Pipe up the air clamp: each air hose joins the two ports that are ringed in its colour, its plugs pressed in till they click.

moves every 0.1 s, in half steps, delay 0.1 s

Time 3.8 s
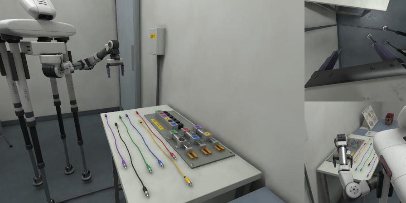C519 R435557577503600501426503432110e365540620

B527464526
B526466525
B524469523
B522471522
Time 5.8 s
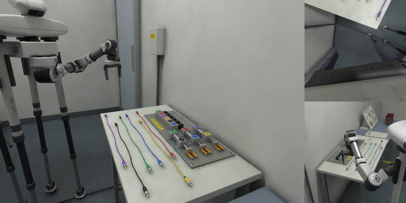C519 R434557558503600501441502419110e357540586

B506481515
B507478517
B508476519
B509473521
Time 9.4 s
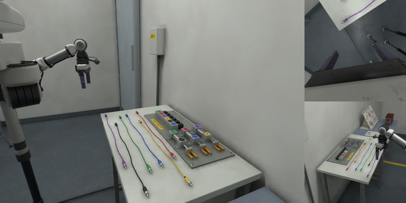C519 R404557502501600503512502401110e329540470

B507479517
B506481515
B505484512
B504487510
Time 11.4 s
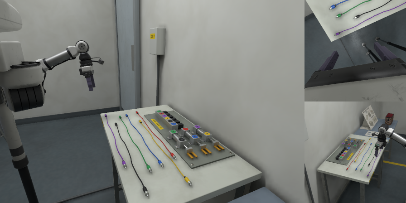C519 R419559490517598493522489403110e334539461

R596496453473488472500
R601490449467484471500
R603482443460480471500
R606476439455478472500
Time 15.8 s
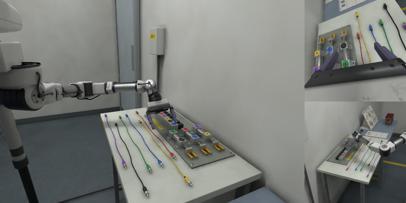C519 R522589435533567434408508463110e413557479

R509508485502494511500
R507506488503496508500
R505504492
R502500496501498502500
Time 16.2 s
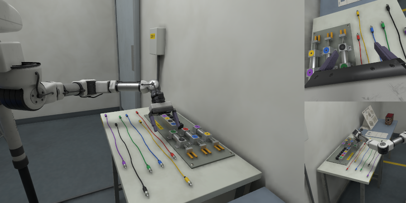C519 R524591432529572436409501459110e417554478

hold
R500500500
hold
hold
R501504494500502500460
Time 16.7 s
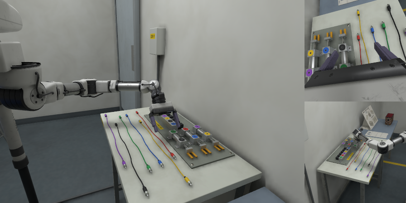C519 R525591431529572437409500458110e418554478

R501510487500502500460
R500516478498502501460
R500520474
R500524471500502500460
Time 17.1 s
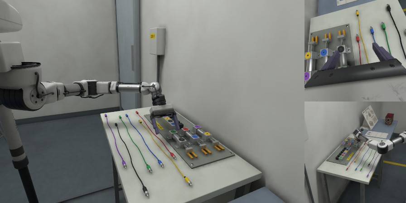C519 R525594428528572436409500459093e419555478

R500524471502502499460
R503524472500502500460
R504524473500502500463
R507526474
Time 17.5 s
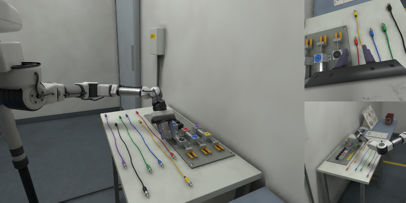C519 R525599422527572436408500461035e420558477

R509526473500500500500
R509526473
R510528475
R511526476
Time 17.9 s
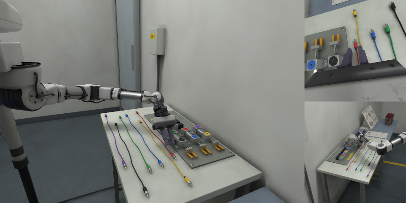C519 R527604417527572436408500461020e423561475

R511526476
R509526477
R508526478
R506520484
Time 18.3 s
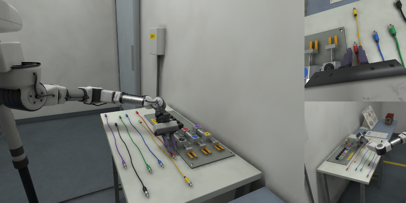C519 R529610412527572436408500461020e426564473

R505514490
R508508497
R509506503
R508506505
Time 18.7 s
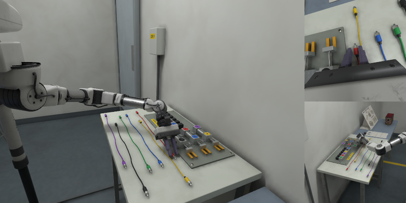C519 R531612410527572436408500461020e427565472

R503508501
R502506499
hold
hold
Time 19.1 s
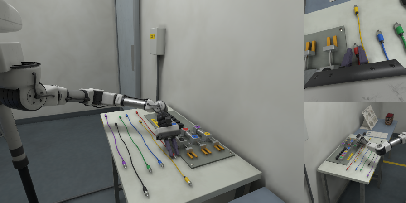C519 R531613411527572436408500461020e428566471

R500504500500500500480
hold
hold
hold
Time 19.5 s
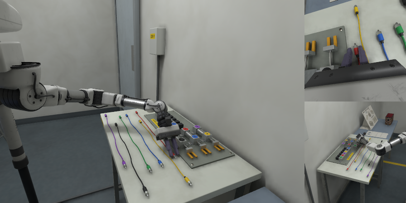C519 R531613411528572436408500461020e428566471

R499504498501500502500
hold
hold
hold
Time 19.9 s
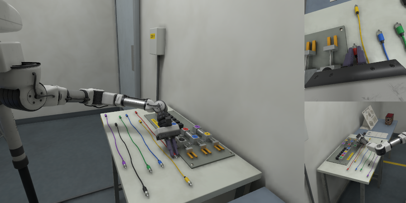C519 R531613411528572436408500460012e428566471

hold
hold
hold
R499496498502502499500e502488503
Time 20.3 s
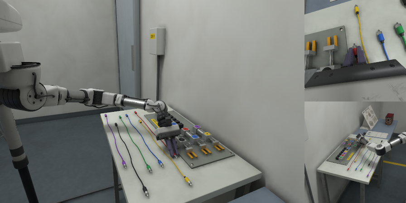C519 R531613411528572436408500460012e428566471

R500486500505502497500
R503472505513502487500
R506462513520504480500
R511458521530508473500
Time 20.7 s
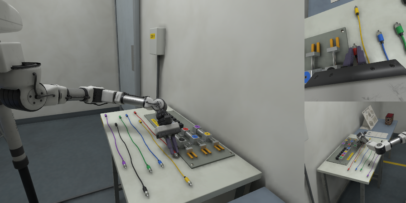C519 R532610411531574440408508462012e428563472

R514460529539510468500
R517462537545512466500e493436514
R518464543547514470500e498430511
R519462547550516475500
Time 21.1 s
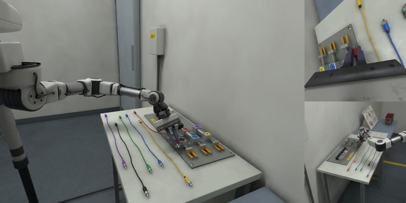C519 R535601418544580459410537475012e425553476

R518464550552518478500
R519462552555518481500
R520464554554518484500
R521468555555518489500e515436490
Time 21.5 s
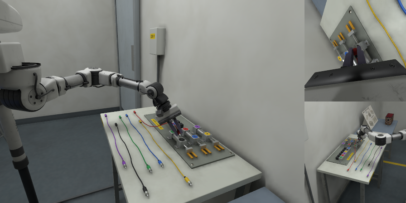C519 R538593428553583484416554504012e426539476

R521470558557520492500e517434486
R519472559557518496500e518434484
R521476558557518499500e525446479
R521484555557516504500e531452475
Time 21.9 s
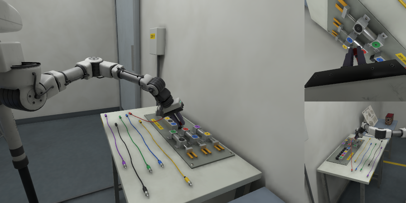C519 R543587439556582510421550536012e429526474

R520492554559514507500e538458471
R520504549557512511500e547466465
R521514544553510516500e552476462
R518526536547508517500e554492462
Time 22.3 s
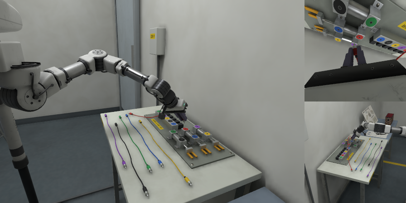C519 R547586450554576536424525560012e437517468

R516532528540506517500e549502466
R513532520526504511500
R509526513516502506500
R503518508
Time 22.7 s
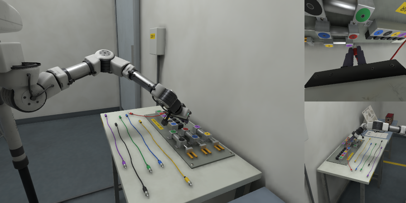C519 R550592455548570553425502566012e447517461

R499512503
hold
hold
hold
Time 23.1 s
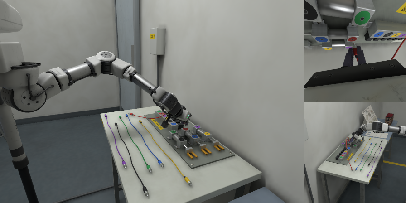C519 R550594456548569554425500566012e448519461

hold
hold
hold
hold
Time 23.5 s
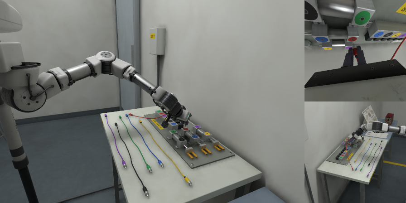C519 R550594456548570554425501566012e448519461

hold
hold
hold
hold
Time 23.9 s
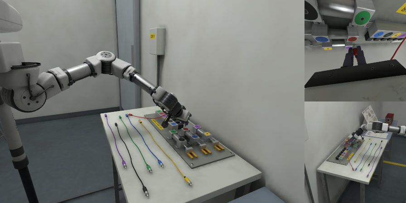C519 R550594456548570554425501566012e448519461

R502506499501500502500
R503512498500502504500
R505518497
R505518497499500503500
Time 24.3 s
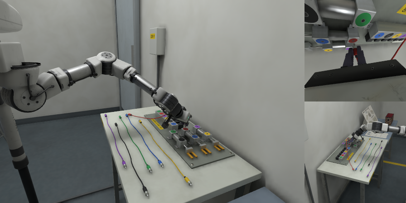C519 R551596456547570554425499567012e449519461

R503520498501500502500
R500522500e507506496
R500526500
R500530500
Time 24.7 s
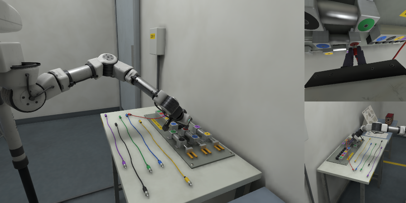C519 R551599455547570554425498567012e450521460

R500534500
R500528500
R500520500
R500508500
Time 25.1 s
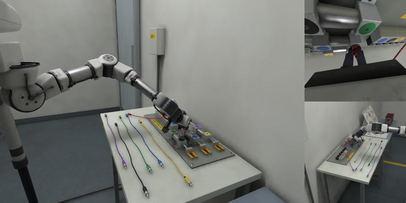C519 R551600455547569555425498566012e451523460

R500502500
R500498500
hold
hold
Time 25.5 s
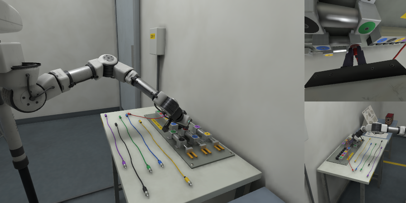C519 R551600456546570554425498567012e450522460

hold
hold
hold
hold
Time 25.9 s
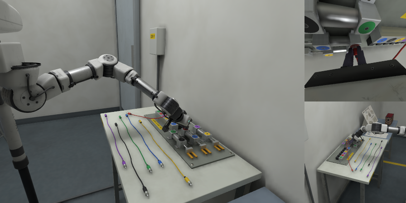C519 R551600456546571554425498567012e450522460

hold
hold
hold
hold
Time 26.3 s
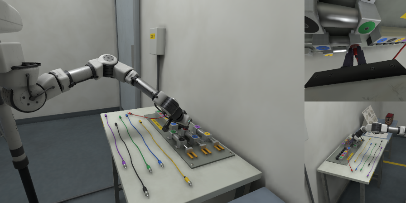C519 R551600456546571554425498567012e450522460

hold
hold
hold
hold
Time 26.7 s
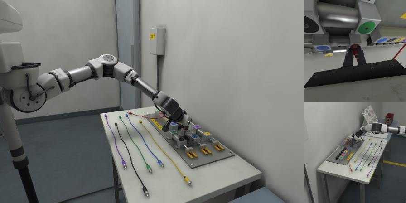C519 R551600456546571554425498567012e450522460

hold
R500498500500500500516
hold
hold
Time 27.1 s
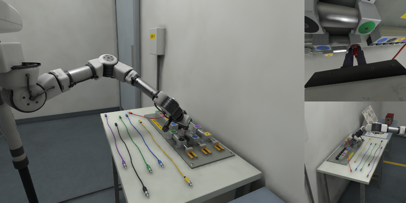C519 R551600456546571554425498567012e450522460

hold
hold
hold
R499498498
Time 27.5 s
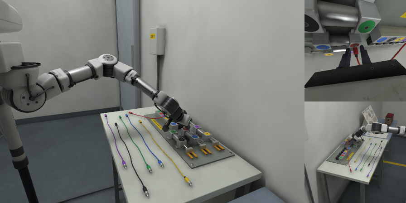C519 R551600455546571554425498567028e450522460

R493490493
R483478485501500502500e494476499
R466468481504502509500e491460497
R451460487506504520500e481454500
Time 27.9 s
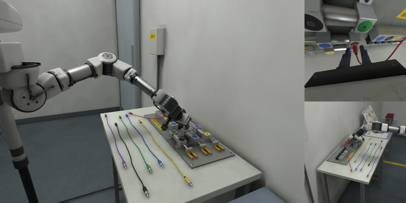C519 R549597453546571554426497567028e449520460

R433458500509508532500e470468512
R420462516512512540500e460480523
R406470535512516547500e450490533
R398474545510518553500e443500537
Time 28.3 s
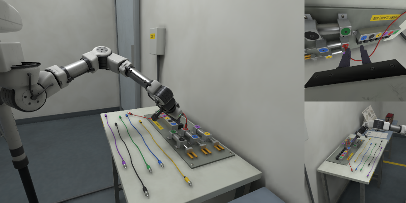C519 R535589454532576557433476571028e444513462

R395476551505520556500e439496535
R393478552504520557500e437502536
R392478558500522555500e432496532
R395484563497524554500
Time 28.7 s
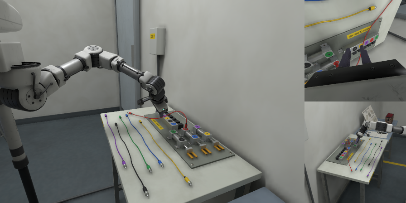C519 R513584464510582557458451577028e431512469

R407490574494524554500
R420498583493526555500
R432510597490526554500e468494509
R442518606489526553500e483502506
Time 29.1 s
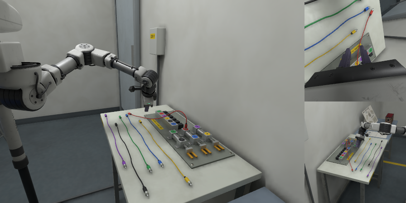C519 R495583480488584554493445583028e419510474

R447520610486524552500e494512506
R450522606483524551500e503518505
R453520604479522549500
R454522599477522548500
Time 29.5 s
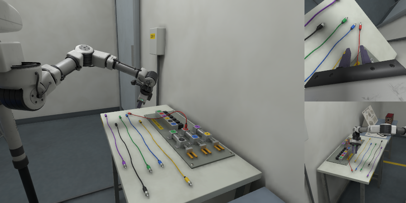C519 R484587502467581548525458587028e417512475

R456526590474520548500
R460532578474518545500
R473540558476516537500e540544496
R482546538480512527500
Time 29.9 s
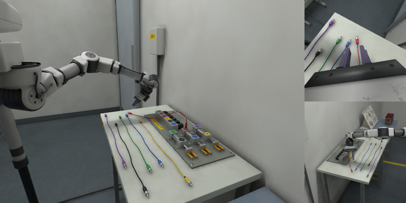C519 R475593520447575539546487588028e422520476

R490546518486508519500
R496538505493504512500
R500524500
R502510499
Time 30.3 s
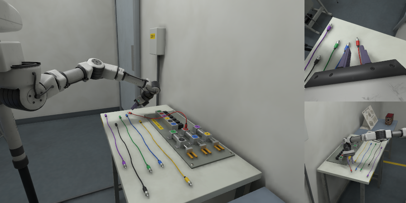C519 R473601524440571535551500586028e429529475

R500504500
hold
R500502500
hold
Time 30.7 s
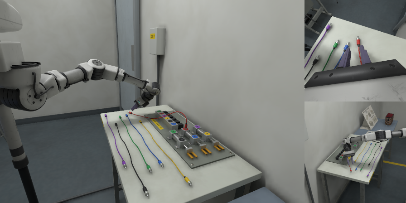C519 R473602524440571535551500586028e429530475

hold
hold
hold
hold
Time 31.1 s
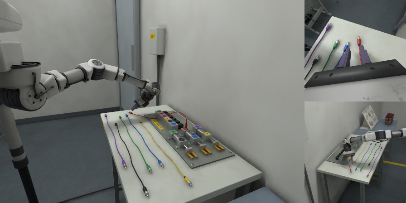C519 R473602524440571535551500586028e429530475

hold
hold
hold
hold
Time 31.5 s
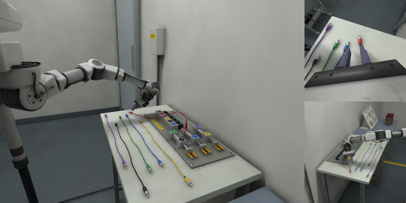C519 R473602524440571535551500586028e429530475

hold
hold
hold
hold
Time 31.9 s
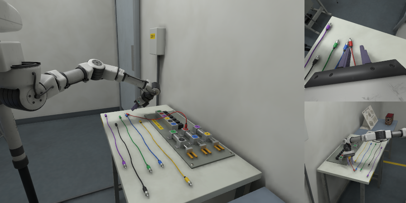C519 R473602524440571535551500586028e429530475

hold
hold
hold
hold
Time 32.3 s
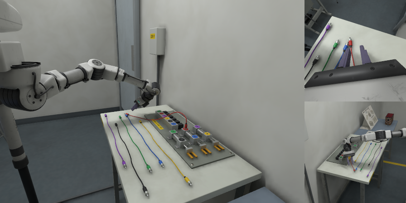C519 R473602524440571535551500586028e429530475

hold
hold
hold
hold
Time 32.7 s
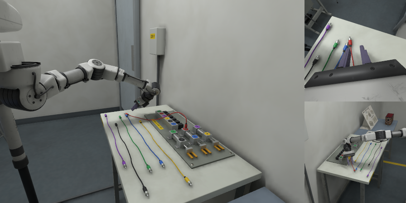C519 R473602524440571535551500586028e429530475

hold
hold
hold
hold
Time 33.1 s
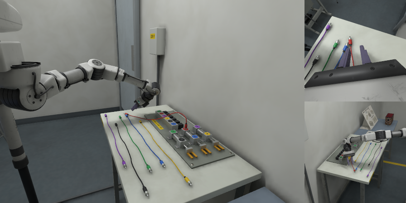C519 R473602524440571535551500586028e429530475

hold
hold
hold
hold
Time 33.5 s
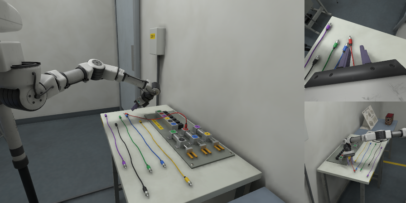C519 R473602524440571535551500586028e429530475

hold
hold
hold
hold
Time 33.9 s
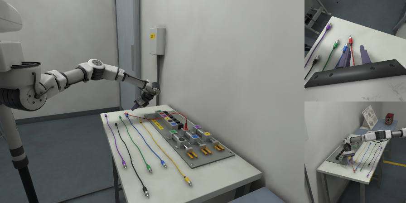C519 R473602524440571535551500586028e429530475

hold
hold
hold
hold
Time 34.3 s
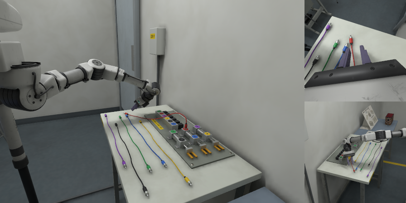C519 R473602524440571535551500586028e429530475

hold
hold
hold
hold
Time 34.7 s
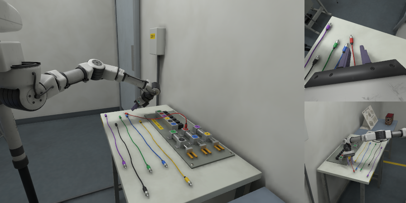C519 R473602524440571535551500586028e429530475

hold
hold
hold
hold
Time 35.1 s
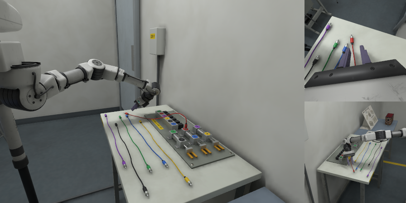C519 R473602524440571535551500586028e429530475

hold
R486506500499504498500
R471512500498508497500
R453522504498508497500
